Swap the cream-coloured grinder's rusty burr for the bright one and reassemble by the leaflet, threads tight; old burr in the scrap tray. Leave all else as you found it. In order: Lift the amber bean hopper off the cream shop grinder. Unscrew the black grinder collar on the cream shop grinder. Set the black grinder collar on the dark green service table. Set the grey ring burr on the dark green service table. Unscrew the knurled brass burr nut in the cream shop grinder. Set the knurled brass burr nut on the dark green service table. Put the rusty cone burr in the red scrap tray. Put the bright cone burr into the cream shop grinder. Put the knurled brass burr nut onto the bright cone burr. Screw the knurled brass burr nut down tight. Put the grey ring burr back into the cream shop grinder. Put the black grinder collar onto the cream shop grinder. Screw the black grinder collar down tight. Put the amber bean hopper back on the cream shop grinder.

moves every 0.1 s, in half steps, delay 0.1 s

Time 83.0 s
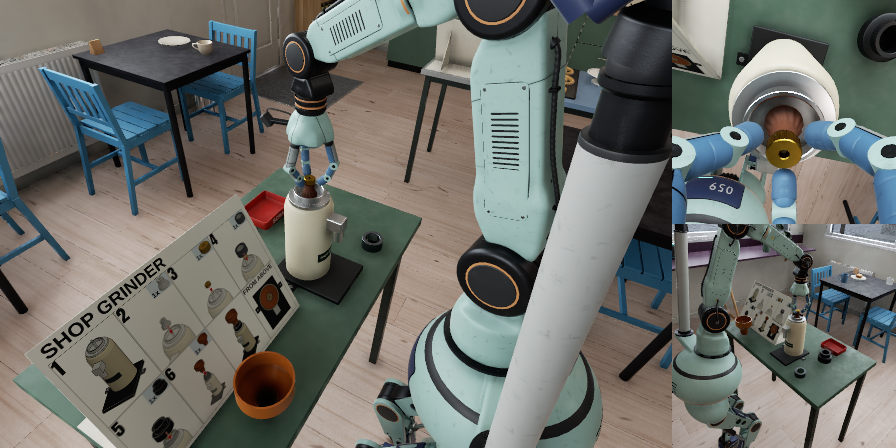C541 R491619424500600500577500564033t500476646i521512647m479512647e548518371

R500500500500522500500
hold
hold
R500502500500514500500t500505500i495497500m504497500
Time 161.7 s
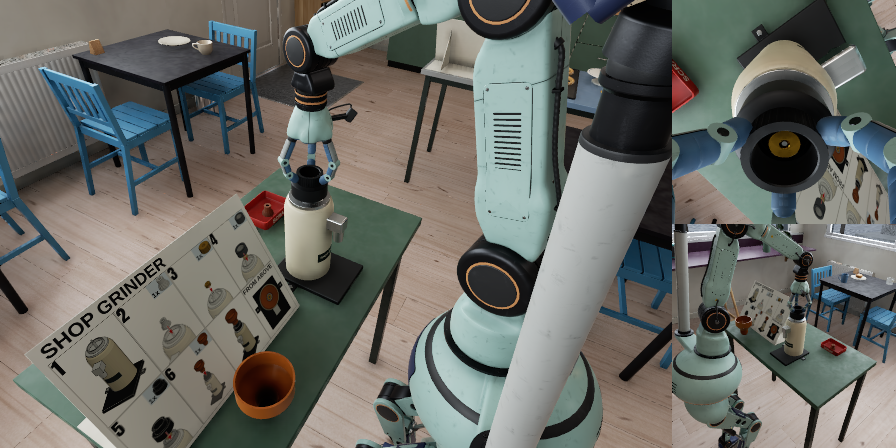C541 R491617424499600500487500401049t500468645i528516645m471516646e549518370

R497504500500616500500
R497504500500618500500
R497502500500616500500
R498502501500616500500
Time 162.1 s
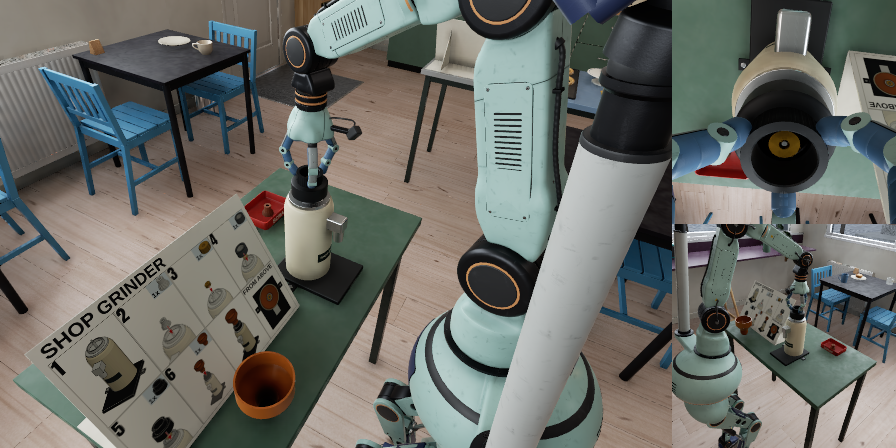C541 R491617424500600500415500447049t500468645i528516645m471516646e549518370

R498504501500618500500
R498504501500616500500
R498502501500616500500
R498502501502618499500
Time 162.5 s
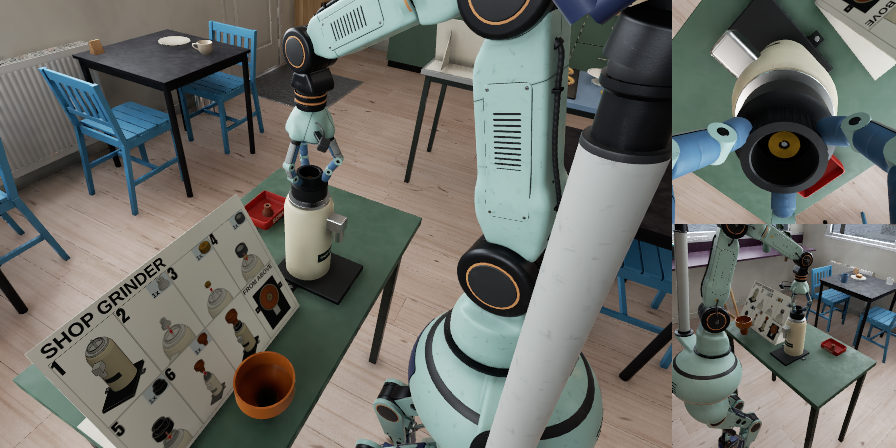C541 R491617424500600500405500530049t500468645i528516645m471516646e549518370

R498502501503616500500
R498502501501616502500
R500502500500618500500
R498502501502616499500
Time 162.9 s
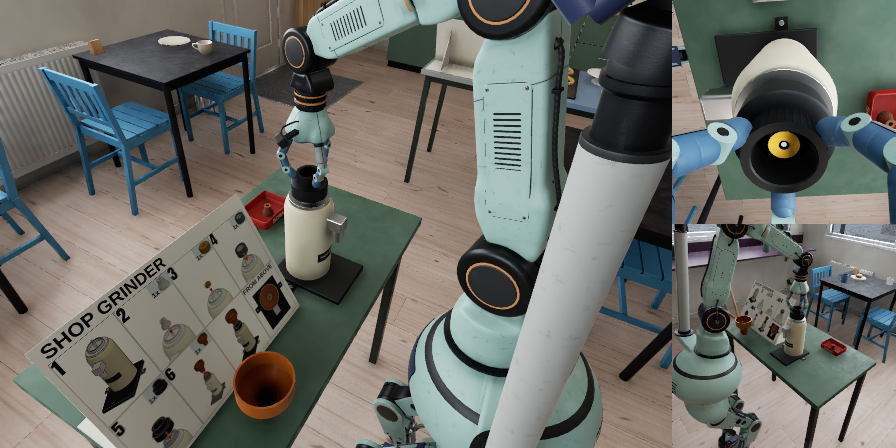C541 R491617424500600500463500593049t500468645i528516645m471516646e549518370

R500502500502616499500
R500502500501616502500
R500502500501616502500
R500502500502616499500
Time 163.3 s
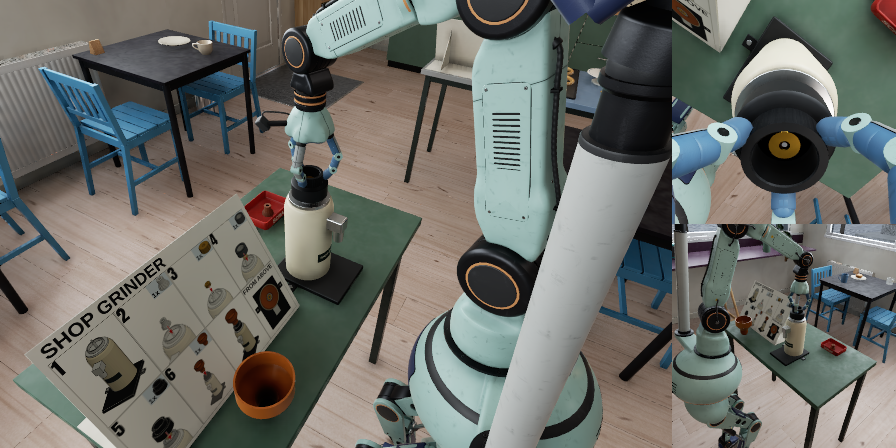C541 R491617424500600500547500588049t500468645i528516645m471516646e549518370

R500502500502616499500
R500502500502616499500
R500502500500614500500
R500502500500612500500
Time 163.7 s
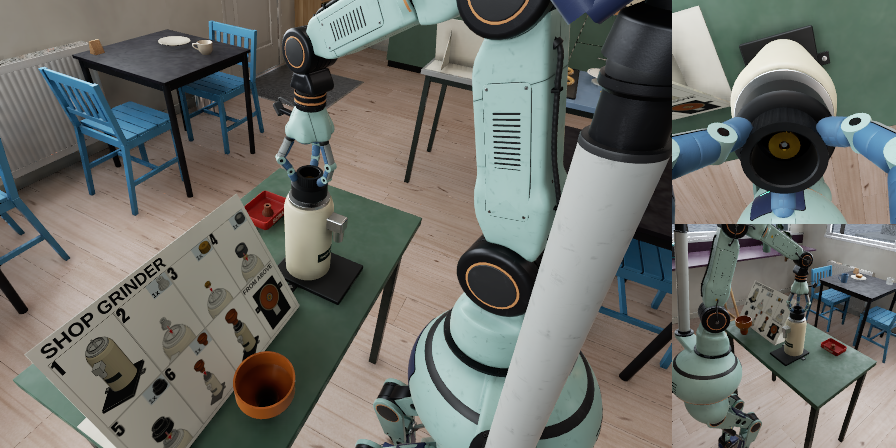C541 R491617424500600500598500521049t500468645i528516645m471516646e549518370

R500502500502594499500
R500502500502572499500
R500502500500540500500
hold
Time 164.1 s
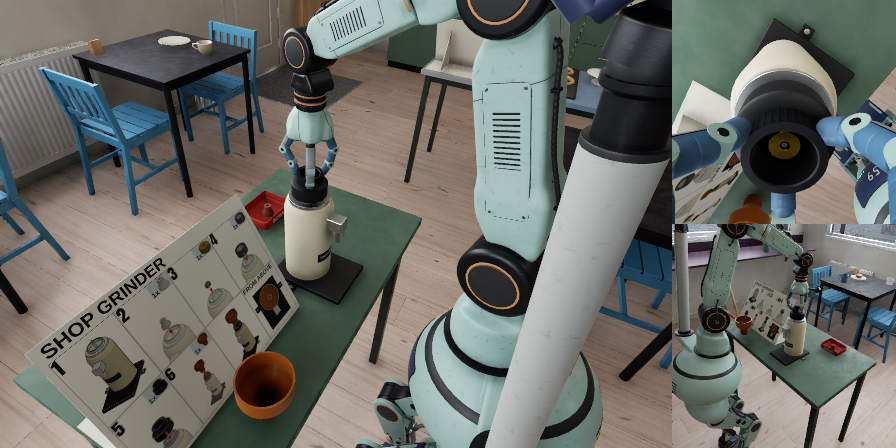C541 R491617424500600500588500452049t500468645i528516645m471516646e549518371

hold
R499502498499496498500t500514495i482490493m519488492
R499502498499490498500t500505498i494496498m507496498
R499502498500470500500t500499500i501500500m499501500
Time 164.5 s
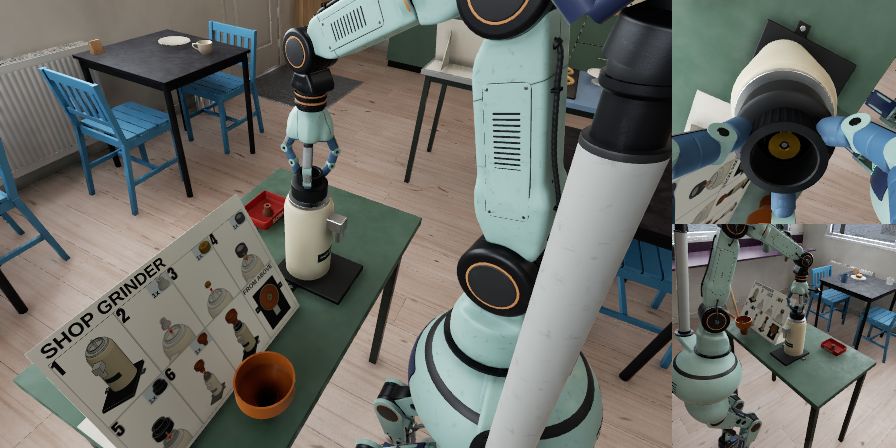C541 R491617424500600500585500447049t500468645i528516645m471516646e548518371

R500500500500446500500t500497500i502501500m498502500
R500500500500420500500t500496500i503502500m497502500
R500500500500400500500
R500498500500392500500m498501500
